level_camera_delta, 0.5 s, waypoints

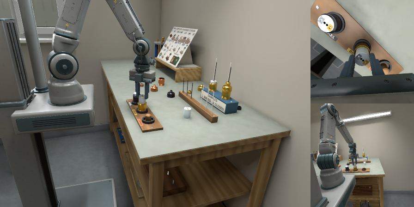R -53 338 893, -1 100 0, 92 1 -39, 33. Base. Camera 432, 1 39 92, 100 -2 0

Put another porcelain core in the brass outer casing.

R500513500500500500490 B500500500
